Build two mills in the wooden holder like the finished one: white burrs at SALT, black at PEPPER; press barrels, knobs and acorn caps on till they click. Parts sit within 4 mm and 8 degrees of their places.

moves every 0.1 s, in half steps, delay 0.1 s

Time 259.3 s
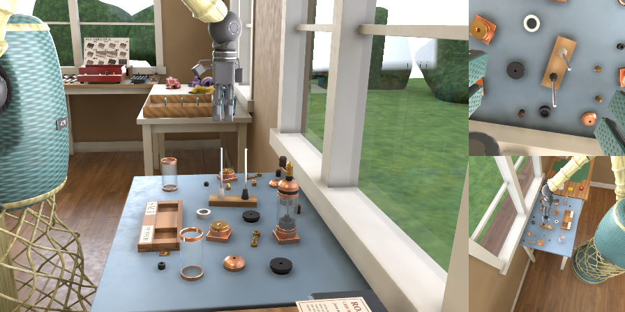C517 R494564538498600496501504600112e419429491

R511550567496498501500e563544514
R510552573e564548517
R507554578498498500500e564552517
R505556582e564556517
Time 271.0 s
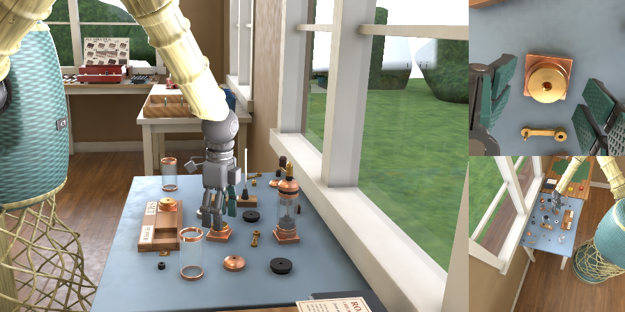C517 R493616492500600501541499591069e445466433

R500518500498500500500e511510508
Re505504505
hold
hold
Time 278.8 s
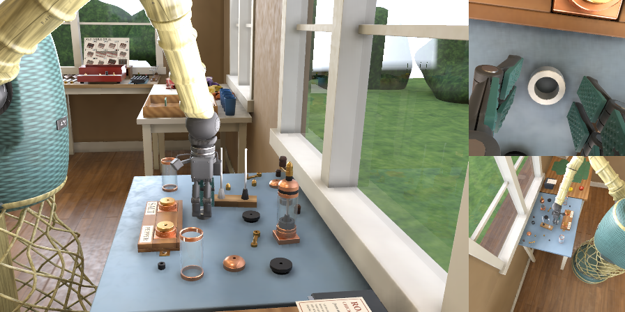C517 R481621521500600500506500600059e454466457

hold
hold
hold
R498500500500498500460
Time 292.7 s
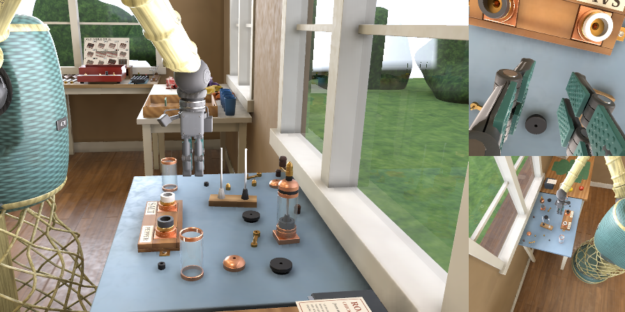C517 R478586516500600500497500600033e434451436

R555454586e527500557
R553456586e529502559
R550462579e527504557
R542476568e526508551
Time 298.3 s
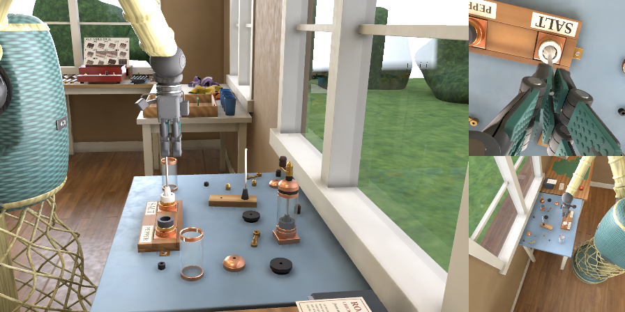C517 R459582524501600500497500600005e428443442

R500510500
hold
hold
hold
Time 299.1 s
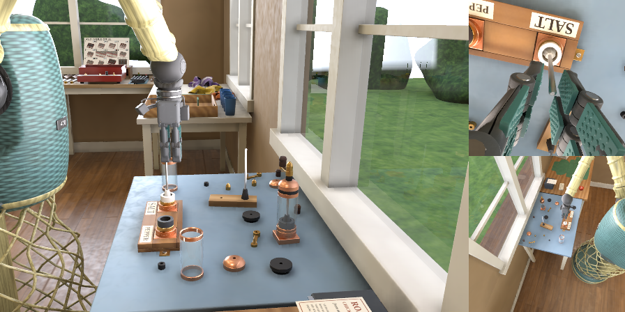C517 R459584524500600500497500600028e429444442

R500488502
R500472502
R500454500
R500444500e470490471
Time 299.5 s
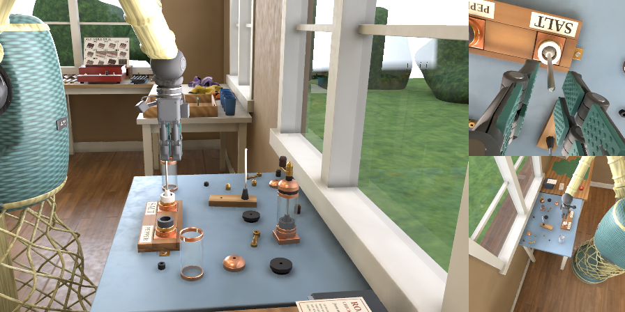C517 R459580524501600500496500600028e425442440

R508448503e478496474
R521460508e492500487
R544474515e510506504
R567486525e530514517
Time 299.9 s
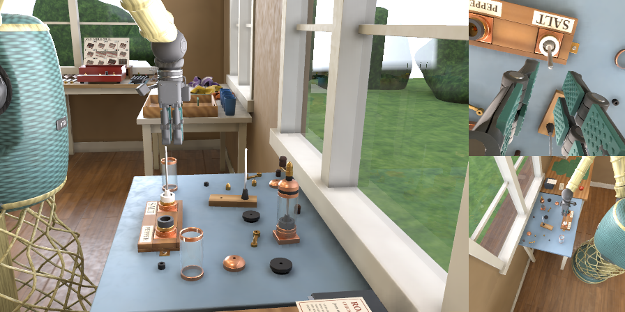C517 R462570525501600500497500600028e423442437

R584494530e544522528
R594502534e551528535
R600504535e554532539
R599506537e554532541
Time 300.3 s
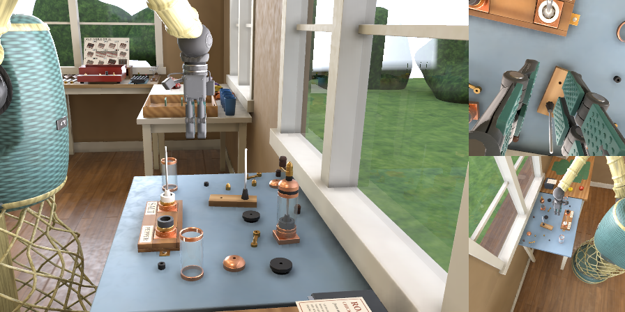C517 R481569531500600500497500600028e434448444

R599506537e552534541
R597506536e550536543
R592510531e546536540
R579514527e542534537
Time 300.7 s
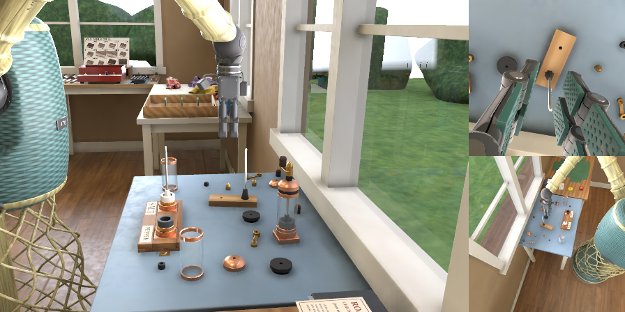C517 R502570539500600500497500600028e445456453

R558520520e534530528
R533524511
R513520506
R504508503
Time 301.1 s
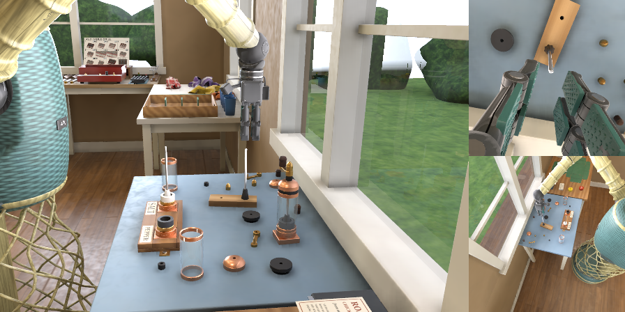C517 R513574543500600500497500600028e450461457

hold
hold
R500514500
R500528502
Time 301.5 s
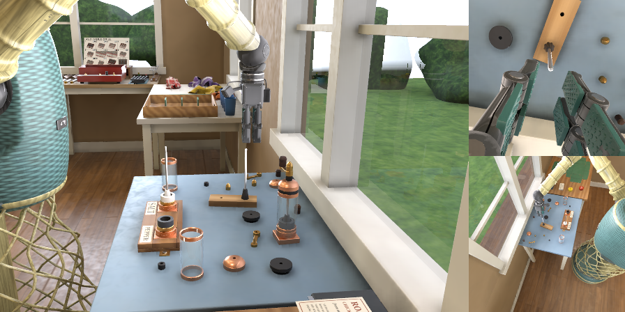C517 R513576543501600500497500600028e451461458

R500538502
R500540502
R498542500e515520505
R500540500e516520503
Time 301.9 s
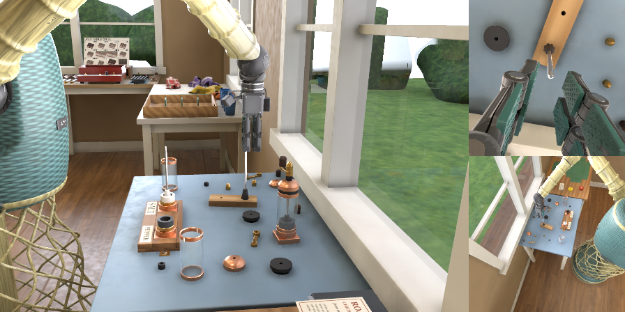C517 R513585543500600500497500600028e454464460

R500532500e512516504
R500520500
R498508502
hold
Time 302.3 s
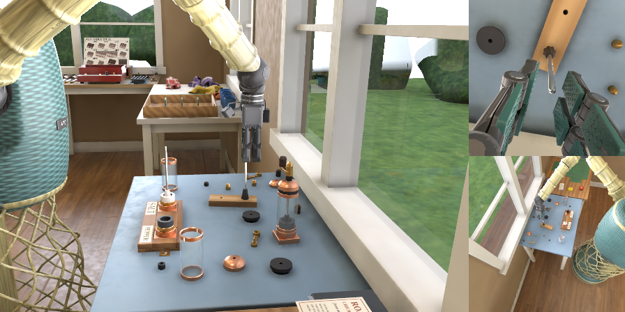C517 R513590543500600500497500600028e455467460

R500500500
R502500500500500500472
hold
hold
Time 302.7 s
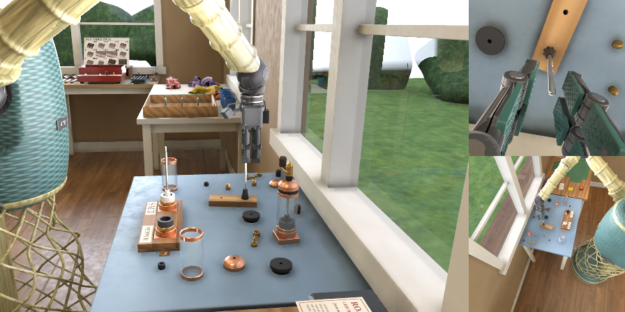C517 R513590543500600500497500600023e455467460

hold
hold
hold
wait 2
R498482500
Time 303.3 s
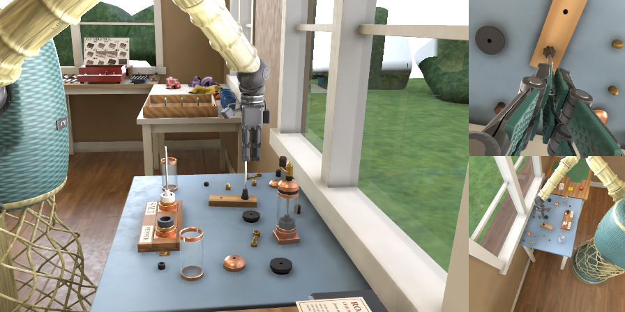C517 R513590543500600500497500600005e455467460

R498464500
R493456493
R485460483
R469466465e471476457
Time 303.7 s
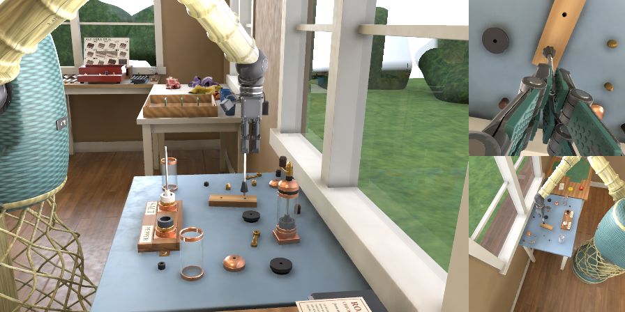C517 R512582541501600500497500600005e451462458

R454470446e461472441
R442474434e453470431
R435478426e447470428
R431484424e445472428
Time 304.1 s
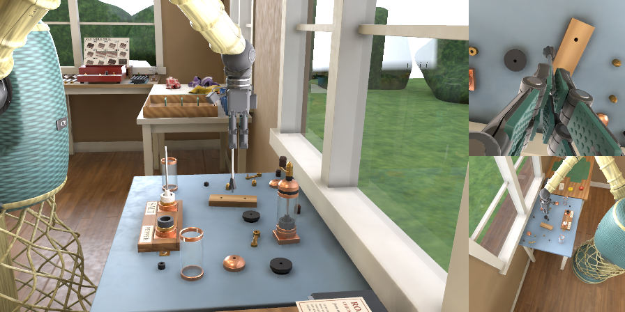C517 R498576526501600501497499600005e441455444

R431486424e441476427
R431488424e439480427
R431488424e437484427
R432486422e433486426
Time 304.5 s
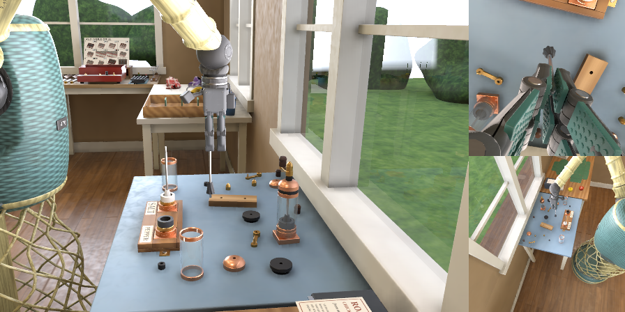C517 R485574511501600501497499600005e428451428

R432486422e429490426
R432488422e425496425
R435492426e427502427
R442498436e437506437
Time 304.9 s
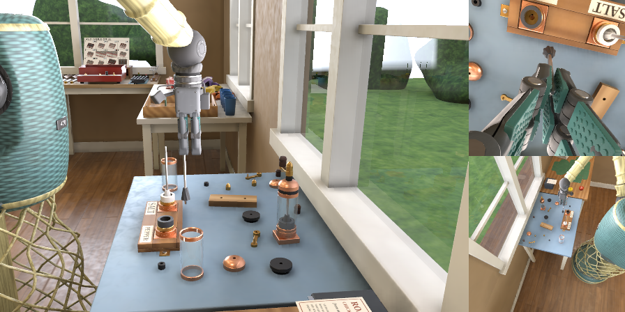C517 R471571495501600501497499600005e412450411

R454506448e451508451
R469514467
R485518483
R495512493
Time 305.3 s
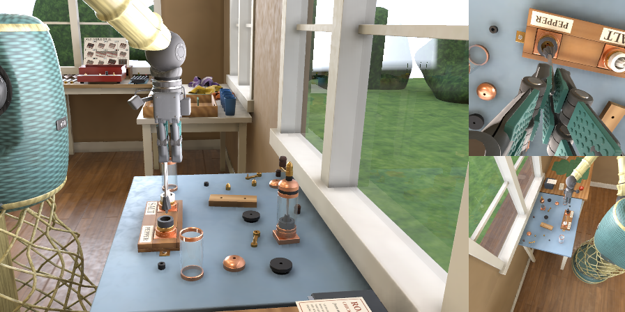C517 R464574487501600500496500600005e405452404

hold
hold
R500514502
R500526502
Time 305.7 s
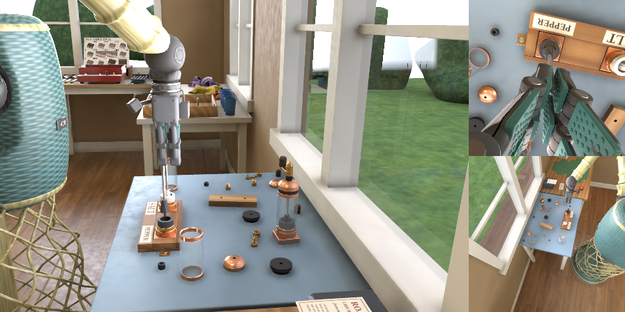C517 R464575486501600500497500600005e406452404

R500526502
R500518500
R500516500
R500518500e512508498
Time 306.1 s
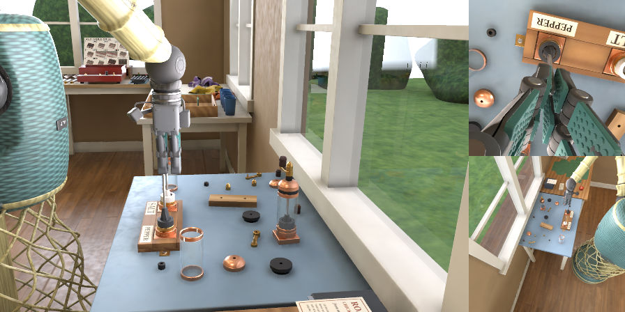C517 R464581486501600500497500600005e409452406

R500518502
R500518502
hold
R500504500
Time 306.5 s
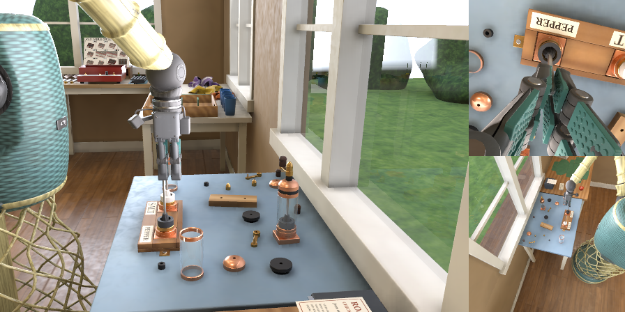C517 R464583487501600500497500600005e411453406

R500504500
hold
R500504500500500500522
hold
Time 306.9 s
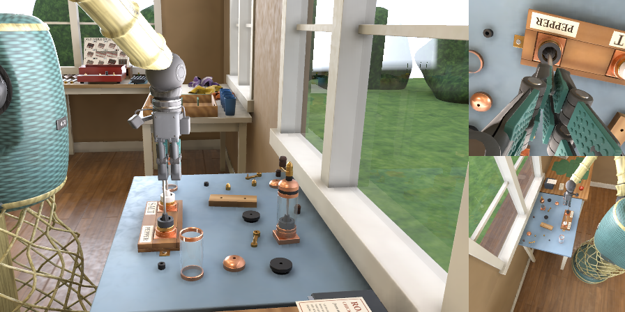C517 R464584486501600500497500600010e411454406

hold
hold
R500494502
R500480502
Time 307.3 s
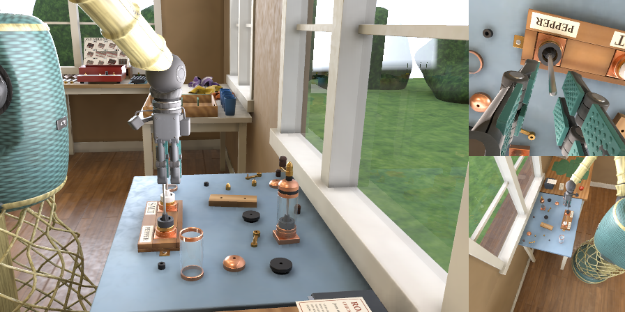C517 R464584486501600500497500600028e411454406

R500462500
R500448500e468492485
R502444498e466496482
R509456485e469500479
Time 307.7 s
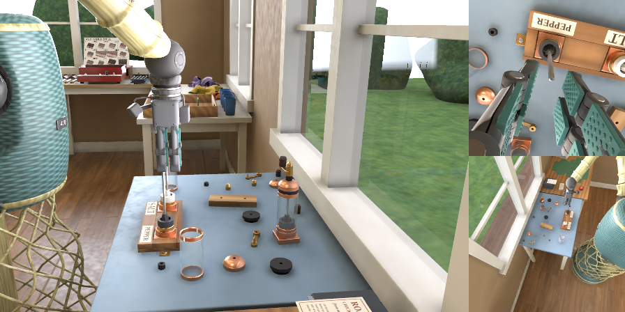C517 R464574486501600500496500600028e405452404

R516468466
R526482441
R531498420500502500525e470532448
R537518411e477544445
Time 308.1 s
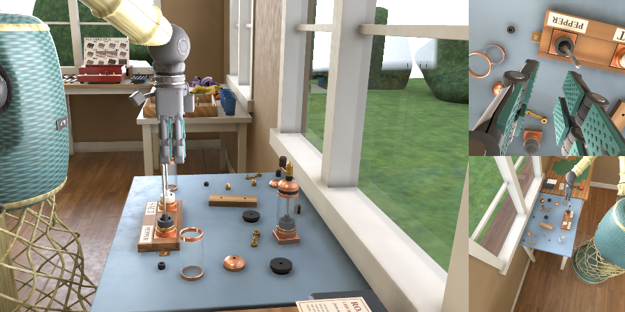C517 R469569475501600501497499600030e398456395

R537536411500500500540e487544455
R536554417e500544464
R533566424e509544471
R526576439e517540481
